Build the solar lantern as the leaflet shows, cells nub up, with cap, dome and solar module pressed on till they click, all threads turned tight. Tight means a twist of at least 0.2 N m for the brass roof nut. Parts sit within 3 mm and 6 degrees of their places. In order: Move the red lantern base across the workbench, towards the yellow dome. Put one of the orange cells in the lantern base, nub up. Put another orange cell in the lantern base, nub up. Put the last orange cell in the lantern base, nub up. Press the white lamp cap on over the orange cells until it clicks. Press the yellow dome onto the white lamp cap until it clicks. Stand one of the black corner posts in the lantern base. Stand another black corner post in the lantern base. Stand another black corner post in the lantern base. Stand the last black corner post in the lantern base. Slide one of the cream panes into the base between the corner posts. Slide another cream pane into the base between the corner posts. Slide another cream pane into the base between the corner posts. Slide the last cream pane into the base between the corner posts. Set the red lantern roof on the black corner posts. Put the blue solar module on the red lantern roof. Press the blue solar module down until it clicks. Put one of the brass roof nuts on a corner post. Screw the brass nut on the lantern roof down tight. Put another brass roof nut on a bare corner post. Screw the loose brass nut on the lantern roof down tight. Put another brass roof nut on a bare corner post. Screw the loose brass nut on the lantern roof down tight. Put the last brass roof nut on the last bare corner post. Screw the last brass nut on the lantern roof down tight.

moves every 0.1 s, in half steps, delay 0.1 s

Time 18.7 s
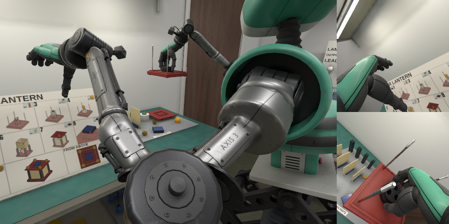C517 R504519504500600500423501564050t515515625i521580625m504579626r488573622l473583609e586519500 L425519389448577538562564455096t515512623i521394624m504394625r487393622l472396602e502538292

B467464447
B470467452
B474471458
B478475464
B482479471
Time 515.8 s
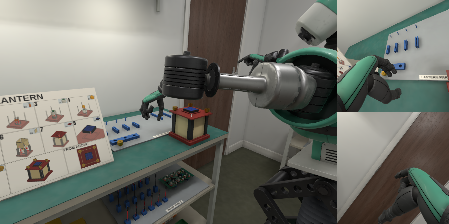C517 R618519558459576550452435559072t516488623i515606623m506544574r490540566l479539559e725511481 L484570453500600500596500472038t515479624i524427625m506427625r490460566l479461559e509512359

L461516489498462501500
L462518488498462501500
L462518488500462500500
L462516488500462500500
L462518488500462500500
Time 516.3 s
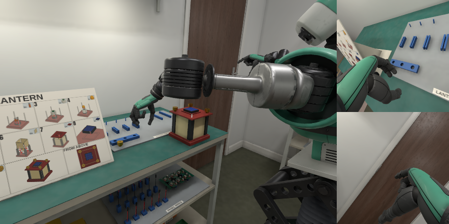C517 R618519558459576550452435559072t516488623i515606623m506544574r490540566l479539559e725511481 L474575450500600500600500507038t515479624i524427625m506427625r490460566l479461559e509513366

L462518488498462501500
L462516488498462501500
L462516488501462502500
L462516488501464502500e503504533
L462518488500464500500
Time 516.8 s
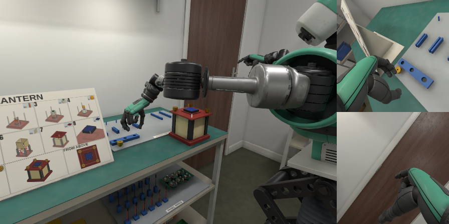C517 R618519558459576550452435559072t516488623i515606623m506544574r490540566l479539559e725511481 L464579447500600500593500537038t515479624i524427625m506427625r490460566l479461559e510516373

L460516487498462501500
L461518489498462501500
L461516489500462500500
L462518488500462500500
L465516488501464502500
